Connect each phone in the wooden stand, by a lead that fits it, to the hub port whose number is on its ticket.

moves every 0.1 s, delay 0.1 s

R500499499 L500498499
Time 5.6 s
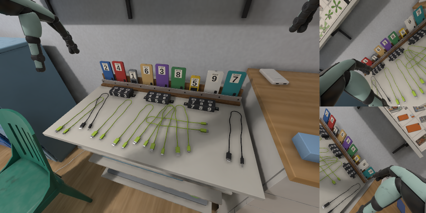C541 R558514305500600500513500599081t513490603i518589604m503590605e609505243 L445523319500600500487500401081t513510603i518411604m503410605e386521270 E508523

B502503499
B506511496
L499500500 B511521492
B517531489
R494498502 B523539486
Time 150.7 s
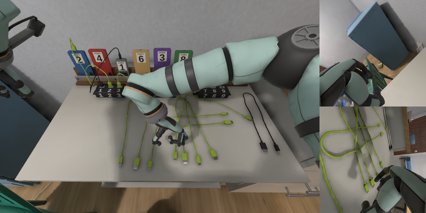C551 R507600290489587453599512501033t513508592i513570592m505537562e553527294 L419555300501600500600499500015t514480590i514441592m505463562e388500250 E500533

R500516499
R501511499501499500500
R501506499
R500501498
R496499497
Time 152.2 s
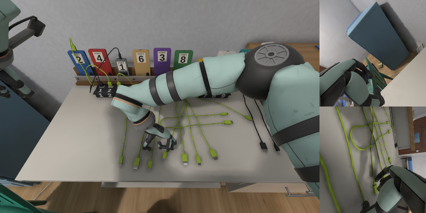C551 R499607289490588453599512502033t513508592i513570592m505537562e544534294 L419555300501600500600499500015t514480590i514441592m505463562e388500250 E500533

R505492498t500507499i500494499
R510486497t501512499i501489500
R521486495498501499500t500503499i500498499
R530490493496501498500t500500499i500499500
R533492492495501497500t500501500i500496500
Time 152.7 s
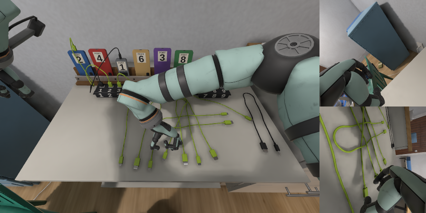C551 R506603288490587452599512501023t513515591i513564591m505537562e550530294 L419555300501600500600499500015t514480590i514441592m505463562e388500250 E500533

R532493492495501497500i501495500
R526494493496500497500t501503500
R520495495497500497500t501504500
R511497497i500499500
Rt500500499i500498499
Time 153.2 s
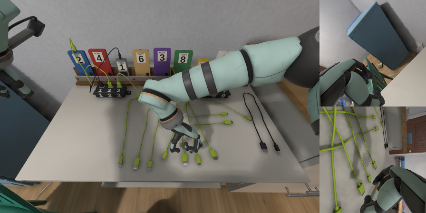C551 R519600285494584446600507499017t514518591i514559591m505537562e561526294 L418555300501600500600499500015t514480590i514441592m505463562e388500250 E500533

Rt500504498i501494498m500500499
Rt500500499i500499500m500500501
R501500498t500504500i500497500m500500499
R502509497500499497500t500499501i499503501m500500501
R502517496500497494500
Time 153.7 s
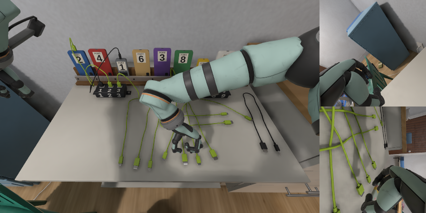C551 R520600285494584446600506499013t514521590i515556591m505537562e561526294 L418555300501600500600499500015t514480590i514441592m505463562e388500250 E500533

R501517497500498495500
R501513498e495515503
R501507498
R501501499500500500500
hold
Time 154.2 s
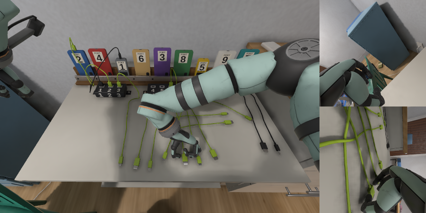C551 R520608284501584445600500501015t514520590i514558591m505537562e557532295 L419555300501600500600499500015t514480590i514441592m505463562e388500250 E500533

R501499499
hold
Rt500502500i500499500
Rt501505500i501496500
hold
Ri501496500
